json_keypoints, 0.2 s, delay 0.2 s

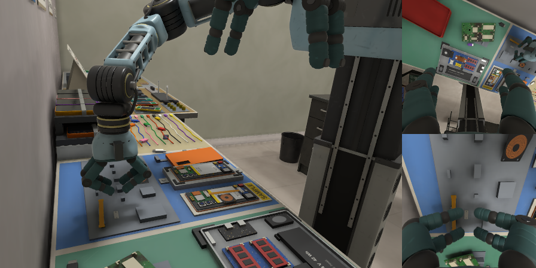R 474 -269 42, 0 5 -100, -94 34 2, 14, tips 19 -15 109, 19 15 108, -19 15 109, -19 -15 109. L 449 22 350, 0 0 -100, 0 -100 0, 112, tips 19 66 131, 19 -66 131, -19 -66 131, -19 66 131. Base. Camera 726 201 356, -68 -66 -32, -71 70 7
{"right": {"points": [474.2, -274.8, 162.1, 490.1, -274.8, 41.9, 458.3, -263.3, 42.5], "thumb": [18.6, -15.1, 109.1], "index": [18.6, 14.9, 108.5], "middle": [-18.6, 15.0, 109.0], "ring": [-18.6, -15.0, 108.6]}, "left": {"points": [449.0, 21.8, 469.9, 449.0, -43.7, 349.7, 449.0, 88.0, 350.1], "thumb": [18.6, 66.1, 131.0], "index": [18.6, -66.1, 131.0], "middle": [-18.6, -66.1, 131.0], "ring": [-18.6, 66.2, 131.0]}, "base": [0.0, 0.0, 0.000]}

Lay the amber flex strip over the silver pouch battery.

{"right": {"points": [511.7, -265.5, 140.9, 527.4, -270.6, 20.8, 495.5, -259.1, 21.0], "thumb": [18.6, -15.7, 109.3], "index": [18.6, 15.2, 108.6], "middle": [-18.6, 14.9, 108.5], "ring": [-18.6, -14.7, 108.4]}, "left": {"points": [449.1, 22.1, 469.9, 449.2, -43.5, 349.8, 449.1, 88.2, 350.0]}, "base": [-0.2, -0.1, 0.000]}
